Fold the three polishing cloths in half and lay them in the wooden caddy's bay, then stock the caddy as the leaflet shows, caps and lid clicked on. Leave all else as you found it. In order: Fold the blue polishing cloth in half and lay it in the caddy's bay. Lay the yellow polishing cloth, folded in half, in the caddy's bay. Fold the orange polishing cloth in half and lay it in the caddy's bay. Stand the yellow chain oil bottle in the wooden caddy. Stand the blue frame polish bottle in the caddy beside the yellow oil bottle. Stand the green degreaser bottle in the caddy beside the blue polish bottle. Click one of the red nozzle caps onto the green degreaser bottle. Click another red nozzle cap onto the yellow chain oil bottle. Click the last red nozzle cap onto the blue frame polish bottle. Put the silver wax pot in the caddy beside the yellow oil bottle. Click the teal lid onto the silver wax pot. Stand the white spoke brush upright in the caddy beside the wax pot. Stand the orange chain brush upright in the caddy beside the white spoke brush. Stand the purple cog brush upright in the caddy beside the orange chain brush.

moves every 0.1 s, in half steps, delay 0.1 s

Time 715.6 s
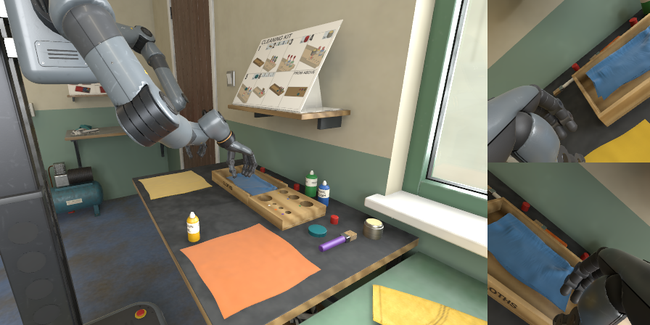C517 R495577473501600500585499552025t517526624i525567625m506567625r486567621e453513373 L444573525501600500415501448029t517476624i526431624m506430624r485430621e390454553

hold
R498498500 L498498500
R498498500
hold
hold
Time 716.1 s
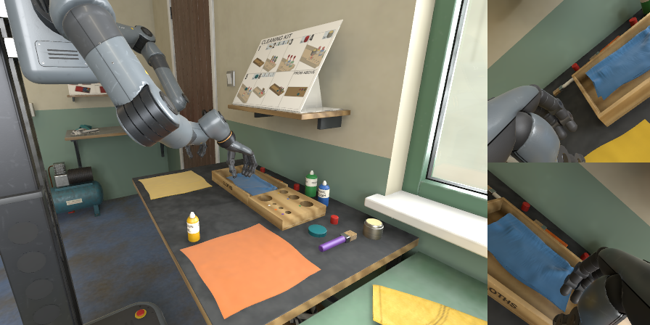C517 R495577473500600500585500552025t517526624i525567625m506567625r486567621e453513372 L445573525500600500415500448029t517476624i526431624m506430624r485430621e390453553

hold
L496500497498496500500
L490506490489490502500
L480512477479484502500e498502502
L472516466469474504500
